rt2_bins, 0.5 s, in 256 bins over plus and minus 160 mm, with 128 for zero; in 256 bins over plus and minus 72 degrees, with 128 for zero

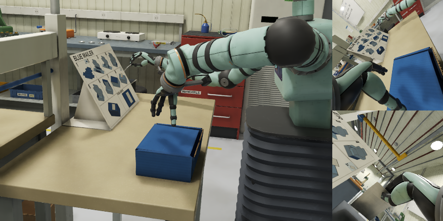R 722 -460 963, 87 0 -50, 50 0 87, 0, tips 13 36 103, 17 45 104, 3 46 104. L 431 265 942, 1 0 -100, -63 77 -1, 81, tips 13 11 103, 17 -89 104, 4 -90 105. Base. Camera 275 1213 1255, 15 -94 -29, -98 -17 4

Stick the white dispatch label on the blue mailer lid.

0 103 160 129 127 128 128 255 128 128 128 128 128 128 128 128 128 128 128 128 128 128 128 0 128 128 128 128 128 128 128 128 128 128 128 128
